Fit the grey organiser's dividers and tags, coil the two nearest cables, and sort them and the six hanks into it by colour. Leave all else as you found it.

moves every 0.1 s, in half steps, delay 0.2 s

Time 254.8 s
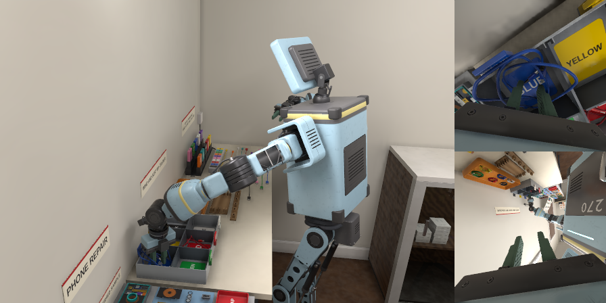C520 R569627722448519417585508449031e674620761 L447712529496600504577501563028e514616519

L501444501500522500500e523492483
L501444501499532501500
L503454500499550501500
L503466500499566501500
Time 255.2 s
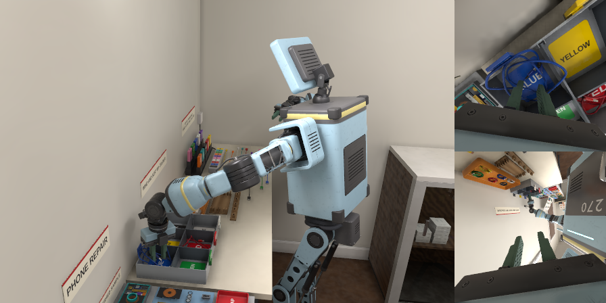C520 R569627722448519417585508449031e674620761 L447703529496600504585501553028e518614516

L503474500497572503500
L504474498497572503500
L506474500497574503500
L503474500497574503500
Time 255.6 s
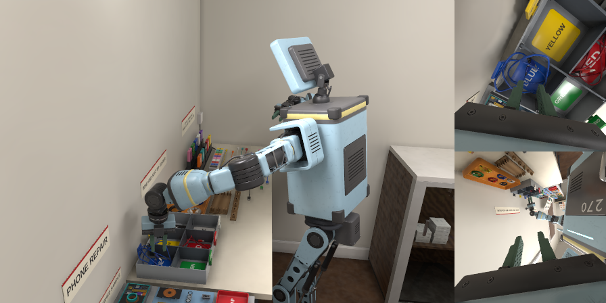C520 R569627722448519417585508449031e674620761 L447695529496600504600503509028e520612514

L503474500497574503500e508502494
L504474498497574503500e512504492
L506474500497574503500
L506474500497574503500
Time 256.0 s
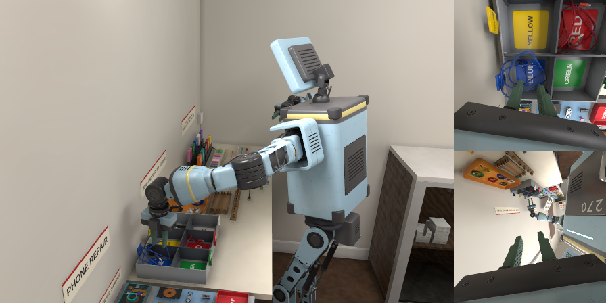C520 R569627722448519417585508449031e674620761 L448689529496600505589505455028e523612512

L503472500497574503500
L503476500497570503500
L501486501499544501500
hold
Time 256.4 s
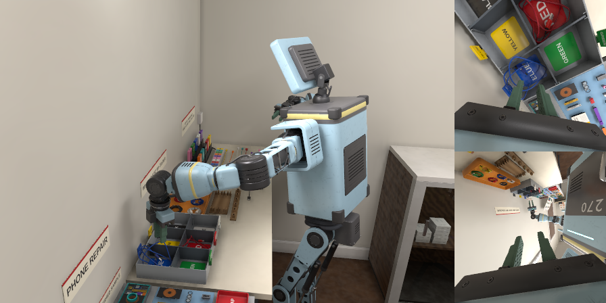C520 R569627722448519417585508449031e674620761 L449684529496600504552506415028e525611511

hold
hold
L491502495507470504500
L483506492516440506504
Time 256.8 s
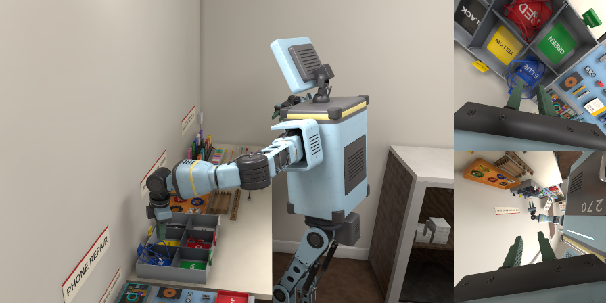C520 R569627722448519417585508449031e674620761 L449682529497600504541505409028e525611511

L480506490522426506500e507506495
L480506490523426504503e507508495
L480506490523428502500e506506497
L481506491525428499500
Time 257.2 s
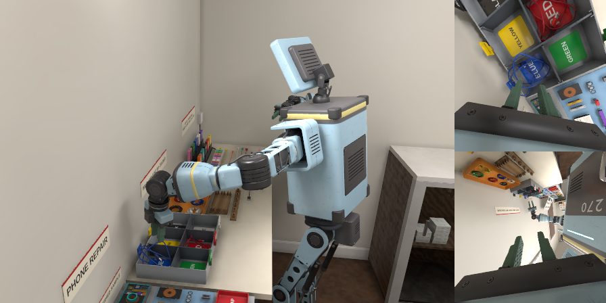C520 R569627722448519417585508449031e674620761 L446683527489599513574517435034e526612511

L480506493527430497500
L481508491528430496503
R500500500 L481506491529432494500
L480504490532432491500
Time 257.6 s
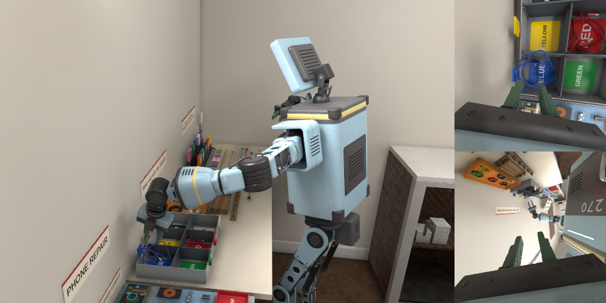C520 R569627722448519417585508449031e674620761 L441685525481595524596523486037e526612511

L480506493533434490500
L480510493535436488503e497512503
L481518494532444488500
L483528495526458492500
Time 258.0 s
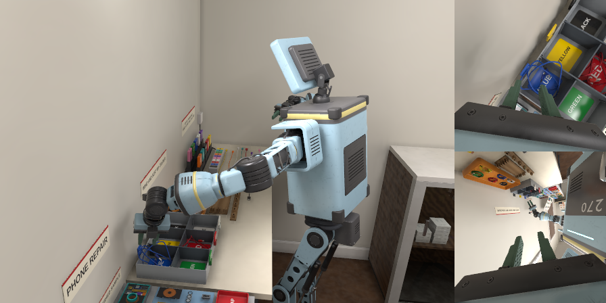C520 R569627722448519417585508449031e674620761 L437686524472590534591513539040e525613511

L489538498517476496500
L493542499507492501500
L496542502503500503500
L496538502503500503497
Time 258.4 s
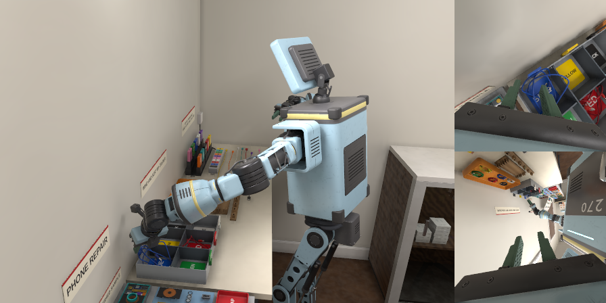C520 R569627722448519417585508449031e674620761 L434693523467585541577500563040e521616513

L497524500
L499508501499502501497
hold
L501500499500500500497
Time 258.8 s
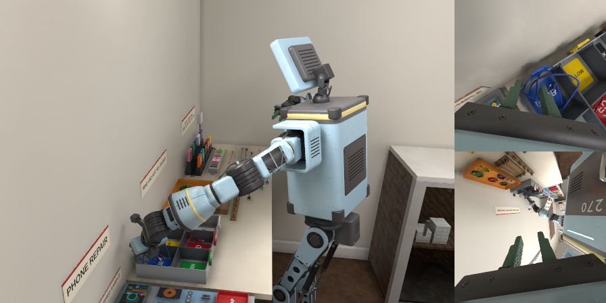C520 R569627722448519417585508449031e674620761 L433700523465584542577500563035e519617515

hold
L500500500500500500497
hold
L500500500500500500497
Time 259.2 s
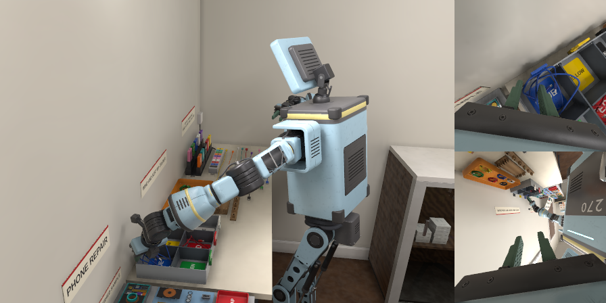C520 R569627722448519417585508449031e674620761 L433700523465584542578500563029e519617515

hold
L500500500500500500497
hold
L500500500500500500497
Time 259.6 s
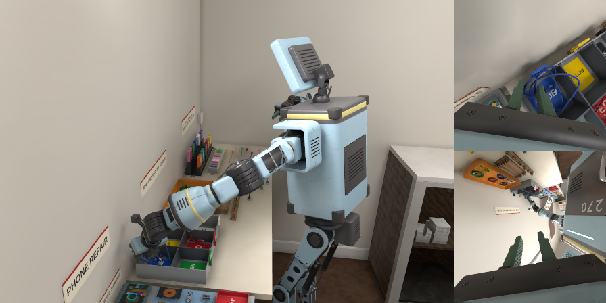C520 R569627722448519417585508449031e674620761 L433700523465584542578500563023e519617515

hold
hold
hold
L500500500500500500497
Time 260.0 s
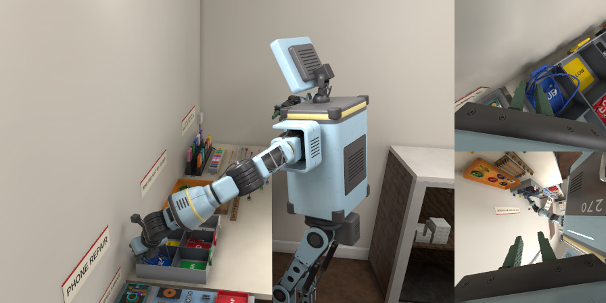C520 R569627722448519417585508449031e674620761 L433700523465584542578500563020e519617515

hold
L500500500500500500497
hold
L500500500500500500497
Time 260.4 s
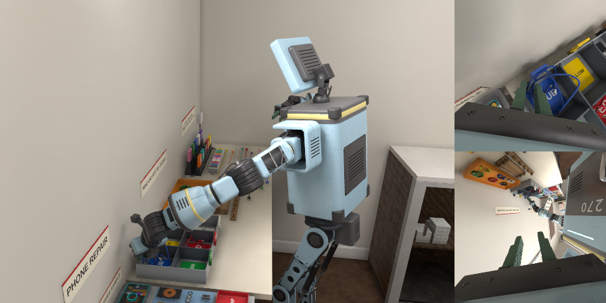C520 R569627722448519417585508449031e674620761 L433700523465584542578500563014e519617515

hold
L500500500500500500497
hold
L500500500500500500497
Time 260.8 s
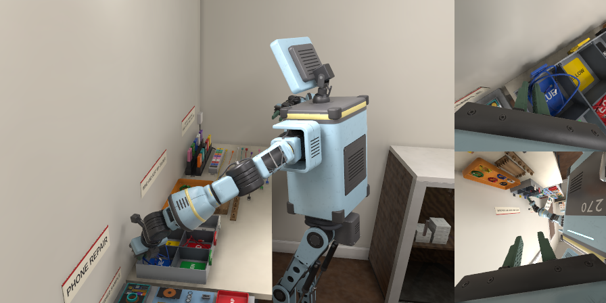C520 R569627722448519417585508449031e674620761 L433700523465584542578500563006e519617515

hold
hold
hold
L519500503493500493500
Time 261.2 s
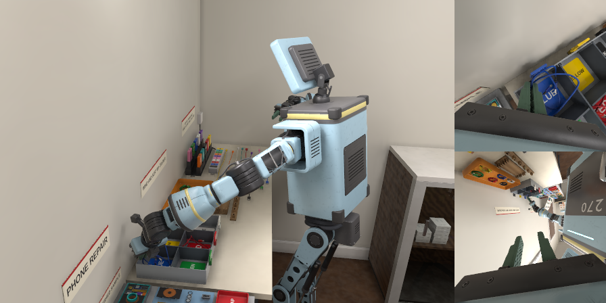C520 R569627722448519417585508449031e674620761 L433700523465584542578500563003e519617515

L537502507485500487507
L544504508482500484500
L541510508479500484500
L527522506478500483500
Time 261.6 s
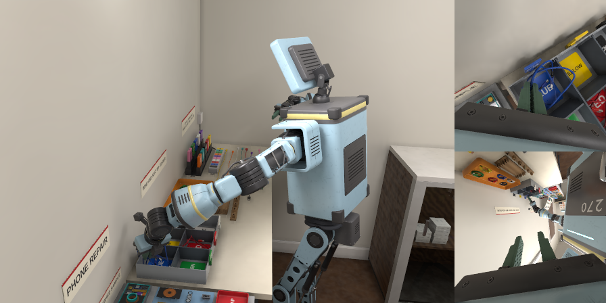C520 R569627722448519417585508449031e674620761 L440700524472589535578500563004e523615512

L513534504479500481500
L506538505479500481500
L504536504479500484500
L504536504481500485500
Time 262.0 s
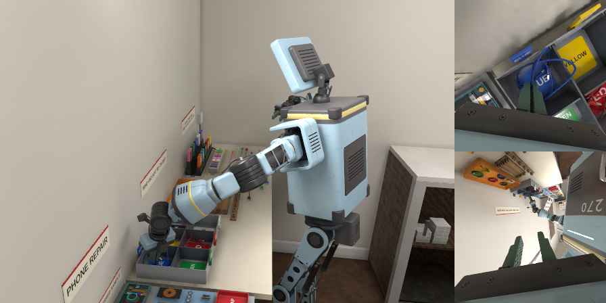C520 R569627722448519417585508449031e674620761 L443706525484597520578500563004e519614515

L503534503482500487513
L501520501490500491500
L500508500496500496500
hold
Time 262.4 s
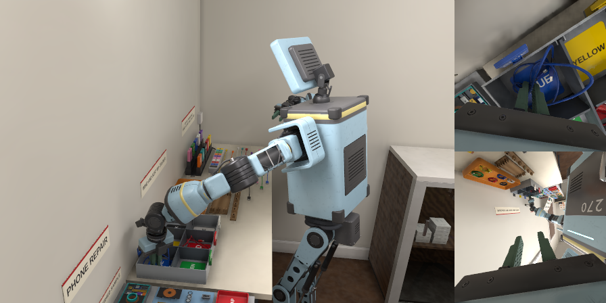C520 R569627722448519417585508449031e674620761 L444712526493599509578500563016e513617519

L500496500
L501478499
L503456500
L503444500
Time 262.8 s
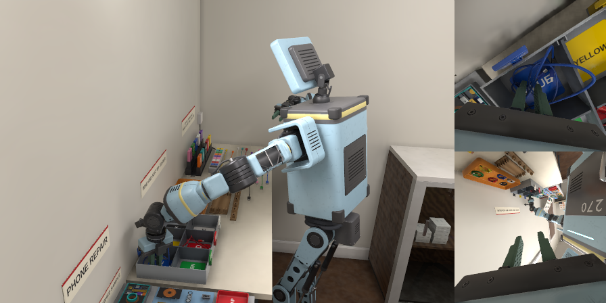C520 R569627722448519417585508449031e674620761 L444710526493599508578500563017e514616518

L503442503
L505438510e527494482
L508432515e527492482
L511428521e525486485
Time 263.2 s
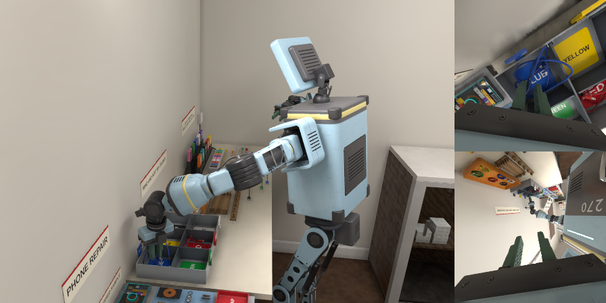C520 R569627722448519417585508449031e674620761 L445698526493599508578500563017e520613514

L512432522e519488488
L509460514
hold
L500500500
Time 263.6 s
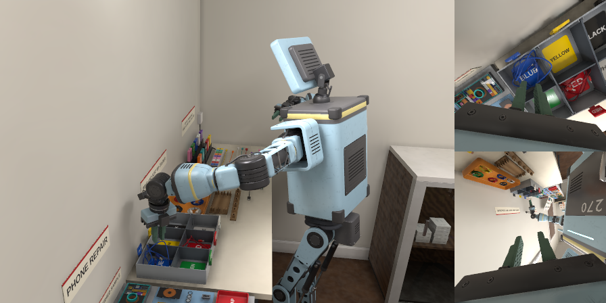C520 R569627722448519417585508449031e674620761 L447685530493599508578501563017e524611512

hold
hold
hold
L500518503497514497528
L500534506493528496540
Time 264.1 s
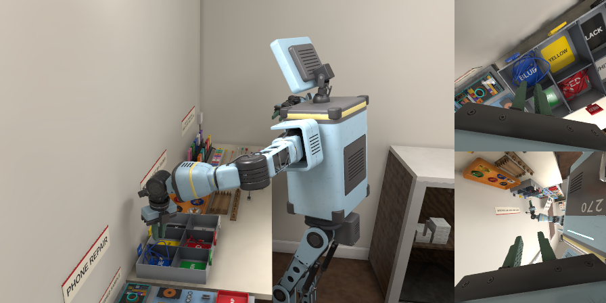C520 R569627722448519417585508449031e674620761 L447684530493599508578500563017e524611512

L499542507493534496540
L497542506493532496540
L497544503494522497529
L499542501499512499500
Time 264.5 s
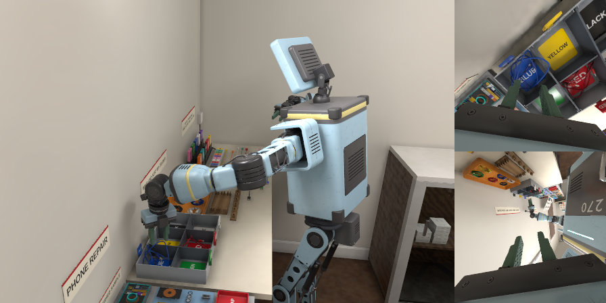C520 R569627722448519417585508449031e674620761 L447692531497600505589500546054e520613514

L500542500
L500540500
L500538500499500501500
L499534501
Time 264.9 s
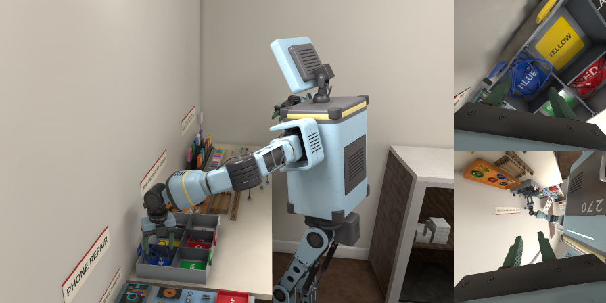C520 R569627722448519417585508449031e674620761 L447701532499600503592500539076e516614517

L500522500
hold
hold
L500498500500500500497
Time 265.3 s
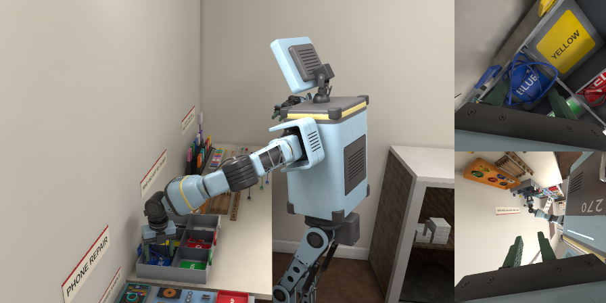C520 R569627722448519417585508449031e674620761 L447707532498600503592501539076e515615518

hold
L500500500500500500497
L500500500500500500497
L500500500500500500497
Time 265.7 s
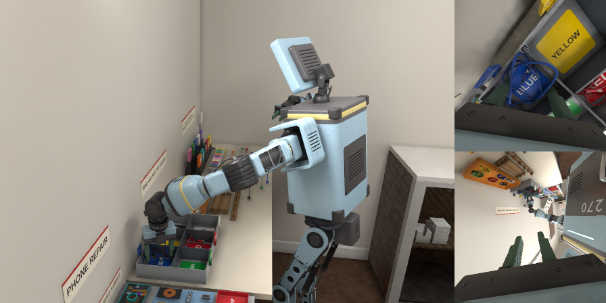C520 R569627722448519417585508449031e674620761 L447706532498600503592501539072e515615518

L500500500500500500497
L500500500500500500497
L500500500500500500497
L500500500500500500497
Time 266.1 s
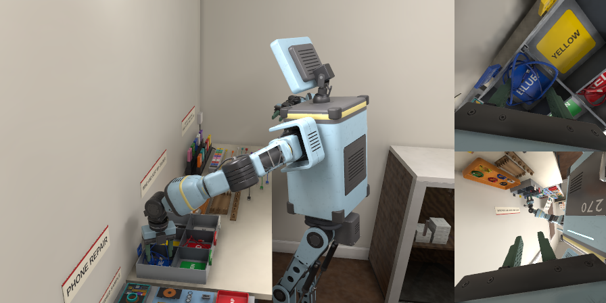C520 R569627722448519417585508449031e674620761 L447706532498600503592501539066e515615518

L500500500500500500497
L500500500500500500497
L500500500500500500497
L500500500500500500497
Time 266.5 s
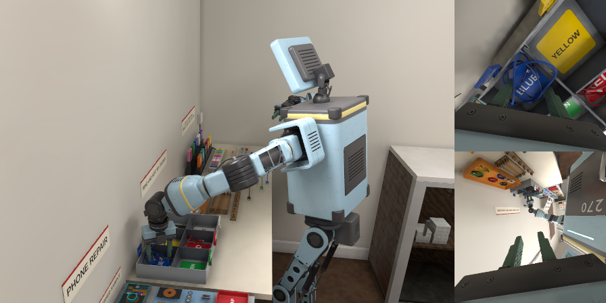C520 R569627722448519417585508449031e674620761 L447706532498600503592501539060e515615518

L500500500500500500497
L500500500500500500497
L500500500500500500497
L500500500500500500497
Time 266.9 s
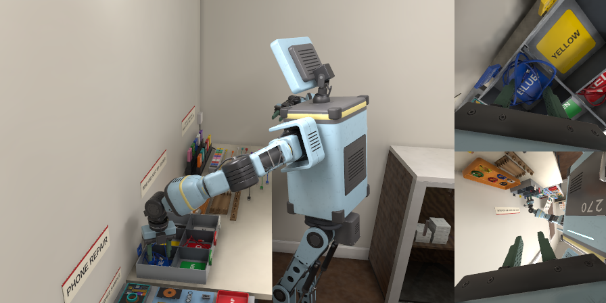C520 R569627722448519417585508449031e674620761 L447706532498600503592501539054e515615518

hold
L500500500500500500497
hold
L500500500500500500497
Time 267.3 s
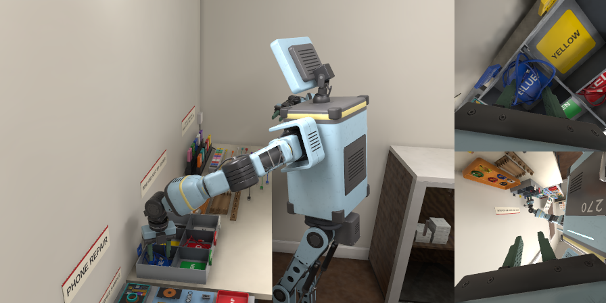C520 R569627722448519417585508449031e674620761 L447706532498600503592501539048e515615518

hold
L500500500500500500497
hold
L500500500500500500497
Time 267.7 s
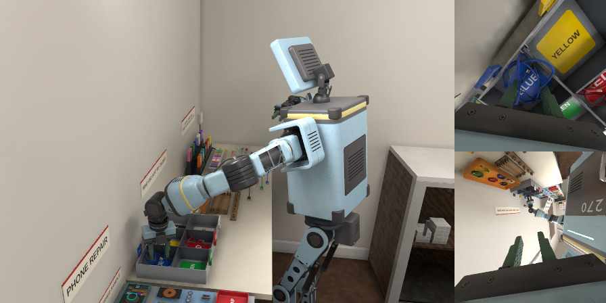C520 R569627722448519417585508449031e674620761 L447706532498600503592501539042e515615518

hold
L500500500500500500497
hold
L500500500500500500497
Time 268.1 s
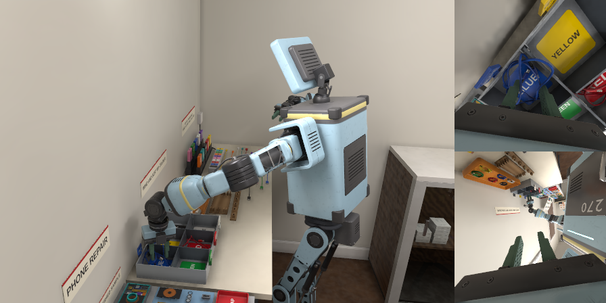C520 R569627722448519417585508449031e674620761 L447706532498600503592501539036e515615518

hold
L500500500500500500497
hold
L500500500500500500497
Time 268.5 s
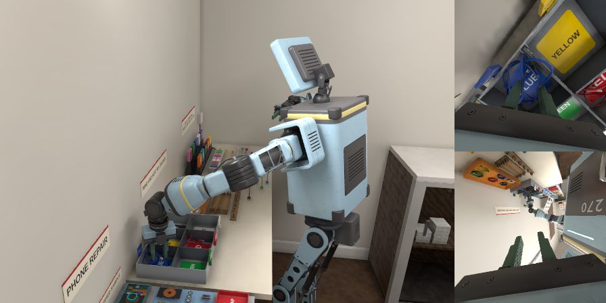C520 R569627722448519417585508449031e674620761 L447706532498600503592501539030e515615518

hold
L500500500500500500497
hold
L500500500500500500497
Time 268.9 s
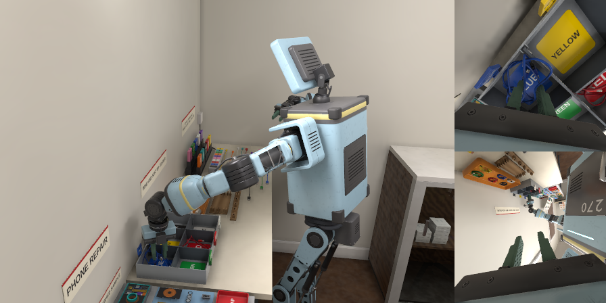C520 R569627722448519417585508449031e674620761 L447706532498600503592501539024e515615518

hold
L500500500500500500497
hold
L500500500500500500497
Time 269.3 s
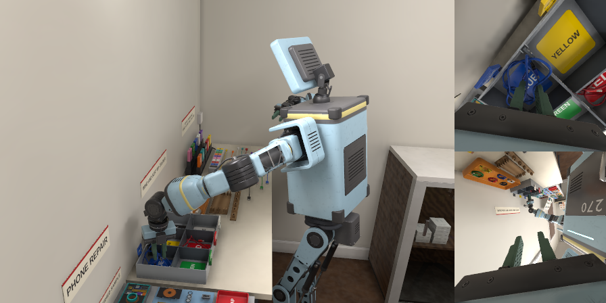C520 R569627722448519417585508449031e674620761 L447706532498600503592501539018e515615518

hold
L500500500500500500497
hold
L500500500500500500497
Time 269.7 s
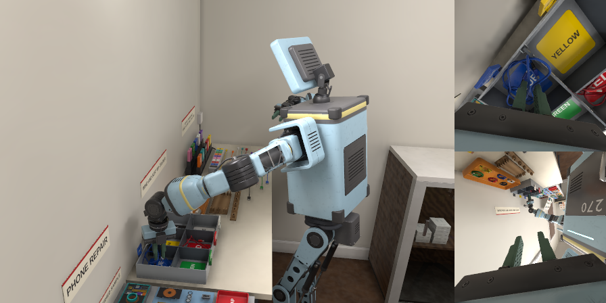C520 R569627722448519417585508449031e674620761 L447706532498600503592501539012e515615518

hold
L500500500500500500497
hold
hold
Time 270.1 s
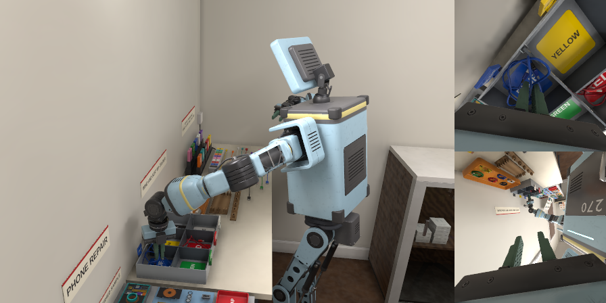C520 R569627722448519417585508449031e674620761 L447706532498600503592501539003e515615518

hold
hold
hold
L501500484
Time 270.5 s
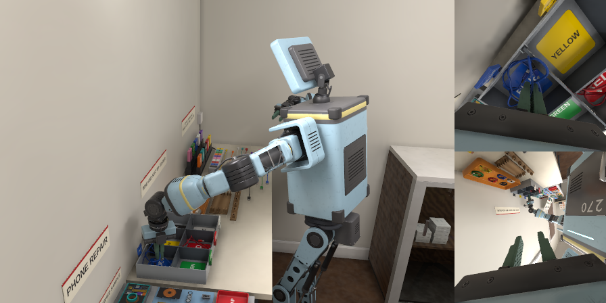C520 R569627722448519417585508449031e674620761 L447706532498600503592501539003e515615518

L500502470
L501512469
L500522479
L499530489
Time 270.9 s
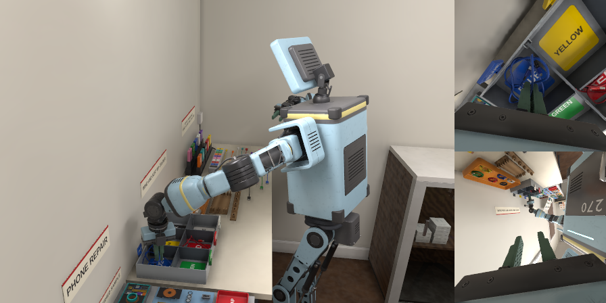C520 R569627722448519417585508449031e674620761 L447707528498600503592501539003e515615517

L498530496499500499514
L501520499
hold
hold
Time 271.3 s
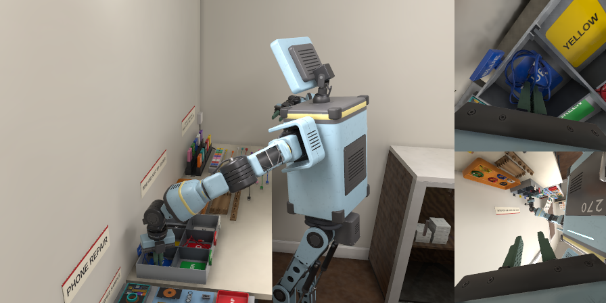C520 R569627722448519417585508449031e674620761 L447713526499600503592500539010e513617519

L499500499
L499484499
L499464499
L500452500
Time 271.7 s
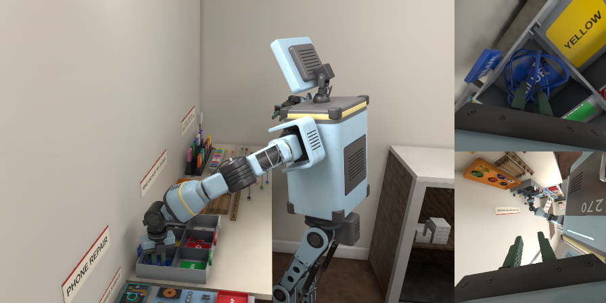C520 R569627722448519417585508449031e674620761 L447712525499600502592500539017e513617519

L501450501
L502450504
L503446506e525492485
L506442511
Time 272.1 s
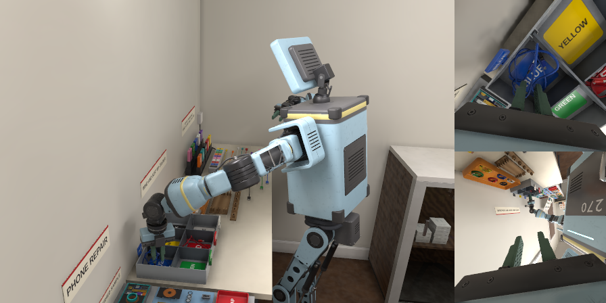C520 R569627722448519417585508449031e674620761 L447702525498600502592501539017e517614516

L511438515
L512436516
L512442516
L506464511
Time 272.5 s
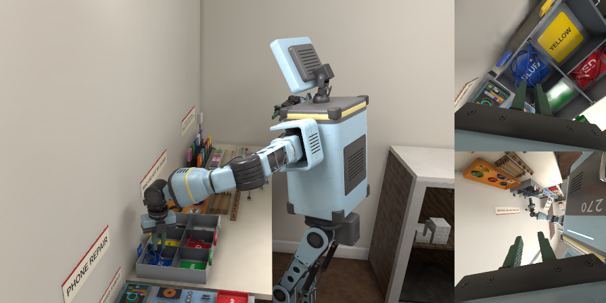C520 R569627722448519417585508449031e674620761 L449689528498600502592501539017e522611513

L502488504
hold
hold
hold
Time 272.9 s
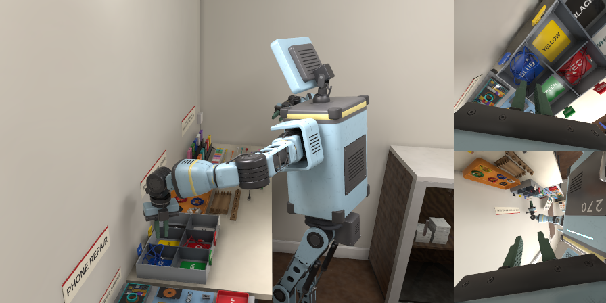C520 R569627722448519417585508449031e674620761 L450683530498600502592501539017e524611512

hold
L507500528500532503505
L513502555499564504510
L516502566499576504500
L515502567499576504505e496508502
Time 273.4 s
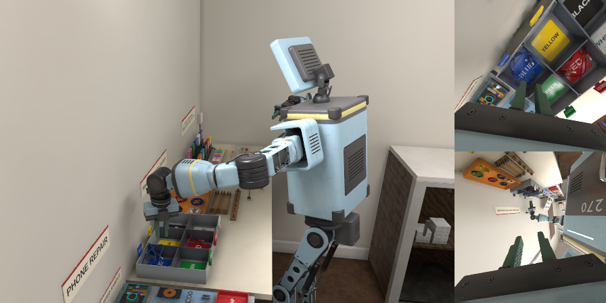C520 R569627722448519417585508449031e674620761 L451683534498600503597502524027e524610512

L513502566497576503500
L515502564496576504506
L518504564496576504500
L516502566496576504505
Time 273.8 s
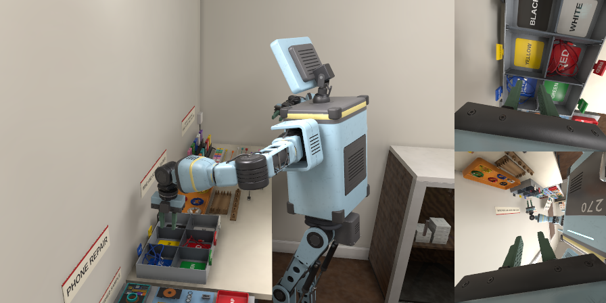C520 R569627722448519417585508449031e674620761 L454684548496600503594504468038e523611512

L515500567496576504500
L516502566494576503505
L516502566494576503500
L515502564494576503505
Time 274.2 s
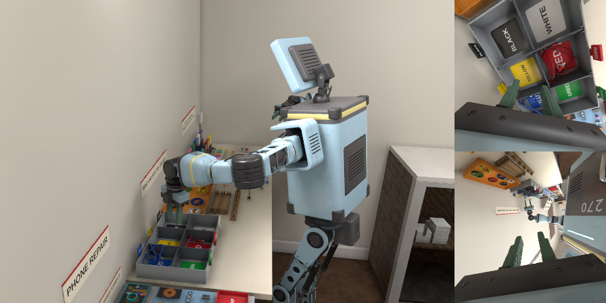C520 R569627722448519417585508449031e674620761 L458684562494600502562505421048e519612515

L515502564493576502500
L515502564493576502506
L515502567493576502500
L515502567493576502504
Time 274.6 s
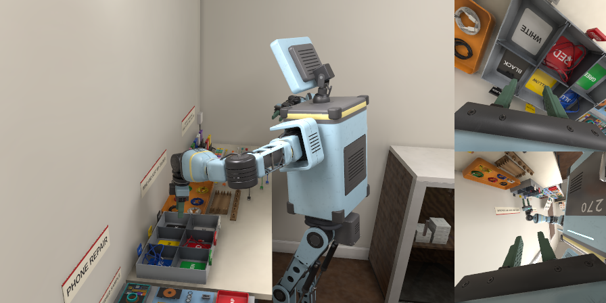C520 R569627722448519417585508449031e674620761 L461684576493600501509501400059e513614519

L515502567492576500500
L515504564492574500504
L512506565492574500500
L511510566493576499500e461514543
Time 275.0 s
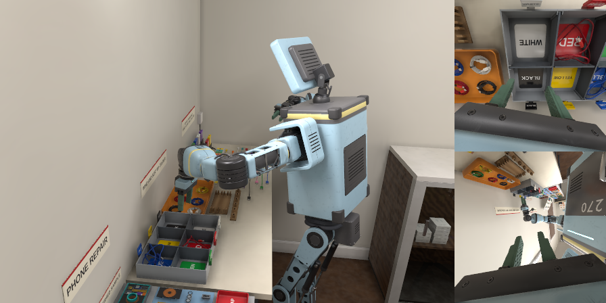C520 R569627722448519417585508449031e674620761 L465685590492600499454496411067e506618526

L511512566493576499500
L508512566493576499505
L508514566494576497500
L506516568494576497500
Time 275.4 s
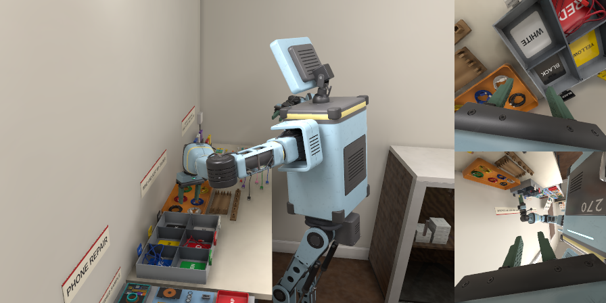C520 R569627722448519417585508449031e674620761 L467687604491600498414492450072e498621536

L505516566494576497500
L506516565494576497504
L508514566494576497500
L508514566494576497503e476508559
